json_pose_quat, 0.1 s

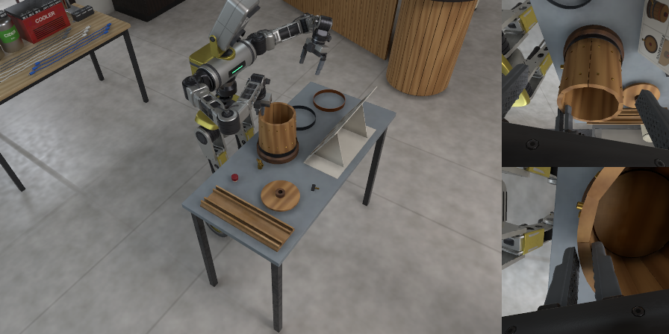R 238 -2 234, -10 15 -98, 92 40 -3, 15. L 336 263 382, -11 -33 -94, 95 -31 0, 110. Base. Camera 1235 -1187 1499, -46 51 -73, 77 63 -6
{"right": {"position": [0.238, -0.002, 0.234], "rotation": [0.081, -0.546, -0.833, -0.035], "gripper": 0.015}, "left": {"position": [0.336, 0.263, 0.382], "rotation": [0.102, 0.797, 0.579, -0.141], "gripper": 0.110}, "base": [0.000, 0.000, 0.000]}

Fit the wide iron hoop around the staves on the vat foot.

{"right": {"position": [0.239, -0.002, 0.253], "rotation": [0.081, -0.547, -0.833, -0.035]}, "left": {"rotation": [0.103, 0.797, 0.579, -0.140]}}
